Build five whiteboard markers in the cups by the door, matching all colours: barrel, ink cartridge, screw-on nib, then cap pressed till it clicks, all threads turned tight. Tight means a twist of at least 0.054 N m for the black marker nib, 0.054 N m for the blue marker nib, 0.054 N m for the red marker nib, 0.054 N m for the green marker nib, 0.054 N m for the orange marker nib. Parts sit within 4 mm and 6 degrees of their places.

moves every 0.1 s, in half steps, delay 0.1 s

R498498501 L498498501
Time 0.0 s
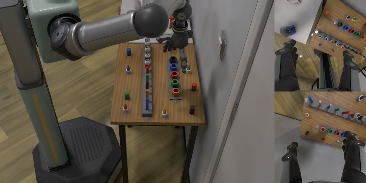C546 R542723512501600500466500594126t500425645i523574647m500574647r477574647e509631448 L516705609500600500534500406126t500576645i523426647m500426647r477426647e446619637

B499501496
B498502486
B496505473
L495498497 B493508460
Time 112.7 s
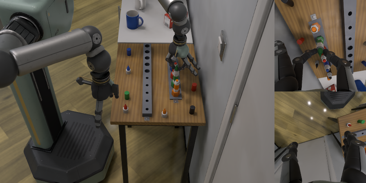C546 R470722441501600500525500597126t500425645i523574647m500574647r477574647e408637403 L546754533500600500411500546013t500516645i523401633m500485647r477401632e504657590

L499498503500616500500i500505504r500505504
L499498503500614500500t500489496i500506505m500518493r500505504
L499498503500614500500i500507505r500505504
L497498503500616500500i500506504m500517493r500504503e491474480
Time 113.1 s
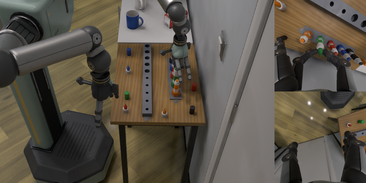C546 R470722441500600500525500597126t500425645i523574647m500574647r477574647e408637403 L546754533500600500489500599010t500515644i523406636m500487646r477407637e502651588

L497498503500614500500r500503502e494484487
L499498503498614501500e499500492
L499500503499616503500e500504494
L499500503500614500500r500501501e502506493
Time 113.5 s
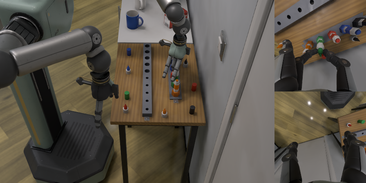C546 R470722441501600500525500597126t500425645i523574647m500574647r477574647e408637403 L546754533499600500568501573010t500515645i523415643m500487646r477411640e502649586

L499498503500616500500e502508493
L499498503500616500500e500504494
L498498501500614500500e499502492
L496498501500616500500e501504496
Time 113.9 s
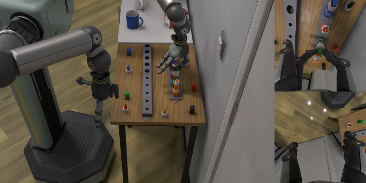C546 R470722441500600500525500597126t500425645i523574647m500574647r477574647e408637403 L546755533499600500600501496010t500515645i523415643m500487646r477412641e502649586

L497498503498616501500e503508501
L499498503498614501500e502506499
L499498503500614500500e500502494
L499498503500616500500e499500492
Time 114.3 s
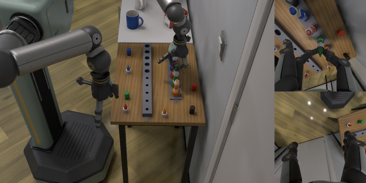C546 R470722441500600500525500597126t500425645i523574647m500574647r477574647e408637403 L546755533500600500562500421010t500515645i523415643m500487646r477413641e502649586

L499498503500616500500e501504496
L499498503498616501500e502506499
L499500503498616501500e500502500
L497500503500614500500e500502494
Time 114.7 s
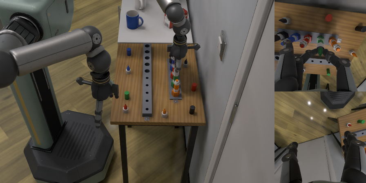C546 R470722441500600500525500597126t500425645i523574647m500574647r477574647e408637403 L546755533500600500480500402010t500515645i523415643m500487646r477413641e502649586

L497498503500616500500
L498498501498606501500
L499498503500566500500
hold
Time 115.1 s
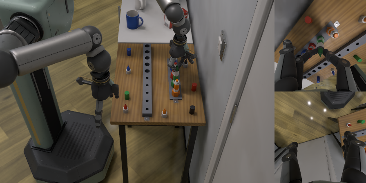C546 R470722441500600500525500597126t500425645i523574647m500574647r477574647e408637403 L546755533500600500416500445010t500515645i523415643m500487646r477413641e501646585

L497498503500504500500
hold
Lt500492497i500497498m500513495
Lt500497499i500499499m500505498
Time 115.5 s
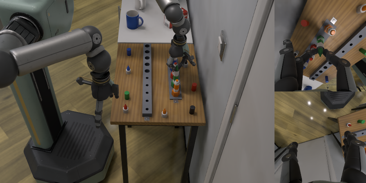C546 R470722441500600500525500597126t500425645i523574647m500574647r477574647e408637403 L546755533500600500414501450010t500515645i523416643m500487646r477413641e501646584

L499498503500502500500t500501500i500499500m500499500r500499500
L499498503500504500500
L499498503498504501500t500501500i500498499
L498500501498504501500t500501500m500500499
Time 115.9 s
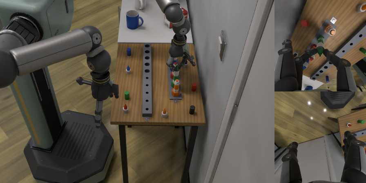C546 R470722441501600500525500597126t500425645i523574647m500574647r477574647e408637403 L546755533500600500413500451014t500517645i523416643m500485647r477413641e501646585

L499500503500496500500t500503500i500496498m500497500r500498499
L499498503500456500500t500506500i500492495m500494500r500493496
L498498501499414498500t500505500i500493496m500495500r500490493
L497498503502394499500t500503500i500489492m500497500r500493495
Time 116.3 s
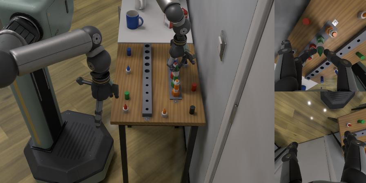C546 R470722441501600500525500597126t500425645i523574647m500574647r477574647e408637403 L546755533500600500432500427022t500521645i523411640m500481647r477407637e501648586

L499498503500388500500i500493495
L499498503499388498500i500492494r500496496
L497500503500388500500i500493494r500495496
L498498501500388500500r500494495
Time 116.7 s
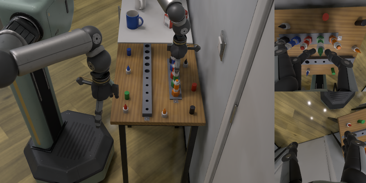C546 R470722441500600500525500597126t500425645i523574647m500574647r477574647e408637403 L546755533500600500509500400024t500522645i523402633m500480646r477402633e503655589

L499498503500390500500
L499498503500390500500i500496496e504520499
L499500503502388499500e501510491
L498498501502388499500e500504494
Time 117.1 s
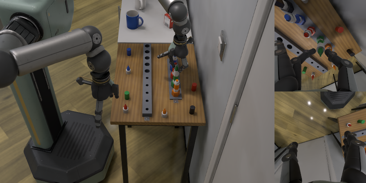C546 R470722441500600500525500597126t500425645i523574647m500574647r477574647e408637403 L546755534500600501580501439024t500522645i523401632m500480646r477397629e504658590

L498498501500388500500e501504496
L499498503500388500500e500502494
L497498503500390500500e500502494
L496498501499390498500e501502496
